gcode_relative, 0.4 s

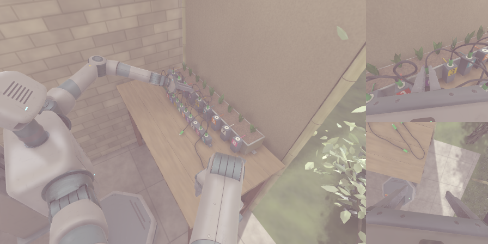R 406 -445 260, 0 0 -100, 0 -100 0, 128. L 858 248 129, 81 -38 -44, -42 -91 0, 12. Base. Camera 219 -554 885, 40 56 -73, 81 -59 -1

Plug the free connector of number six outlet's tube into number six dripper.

T1 G91 G1 X-0.7 Y-0.8 Z0.0
T2 G91 G1 X-1.3 Y-1.0 Z-17.9 A1.2 B1.7 C8.3 S0.4
